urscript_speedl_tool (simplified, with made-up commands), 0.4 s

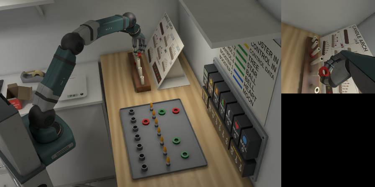R -82 954 1507, -8 97 -24, 53 24 81, 26, tips 15 25 124, 24 68 126, 6 65 125. Base. Camera 1131, -5 64 77, 100 7 0

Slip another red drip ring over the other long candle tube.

speedl(in_tool([0.002, 0.013, 0.049, -0.02, 0.04, 0.07]), a=5)
rq_move(224)
set_thumb([0.000, 0.000, 0.000])
set_index([0.000, 0.000, 0.000])
set_middle([0.000, 0.000, 0.000])
set_base([0.000, 0.000, 0.000])
